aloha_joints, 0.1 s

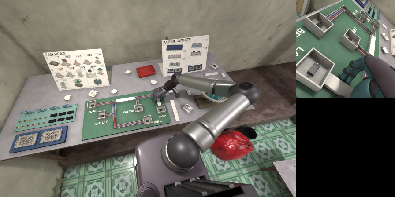R joints 65 80 65 100 -42 51 -83, 461 -33 853, 2 0 -100, -3 100 0, 33, tips 15 20 124, 24 69 125, 7 68 125, -10 42 57, -22 41 52. Torso joints 735. Base. Camera 11 138 1608, 54 -11 -84, -20 -98 0
[1.132, 1.390, 1.143, 1.751, -0.731, 0.889, -1.456, 0.35, 0.015, 0.020, 0.124, 0.024, 0.069, 0.125, 0.007, 0.068, 0.125, -0.010, 0.042, 0.057, -0.022, 0.041, 0.052, 0.735, 0.000, 0.000, 0.000]

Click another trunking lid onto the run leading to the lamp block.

[1.138, 1.366, 1.164, 1.757, -0.715, 0.906, -1.447, 0.44, 0.015, 0.016, 0.124, 0.024, 0.075, 0.125, 0.006, 0.076, 0.125, -0.010, 0.040, 0.062, -0.022, 0.040, 0.056, 0.735, 0.000, 0.000, 0.000]
